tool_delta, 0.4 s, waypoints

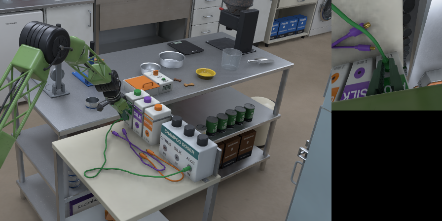R -104 1008 1680, 33 91 26, -61 0 79, 13. Base. Camera 1053, 4 49 87, 100 -9 0

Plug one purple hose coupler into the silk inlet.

R500500498500501501521 B500500500
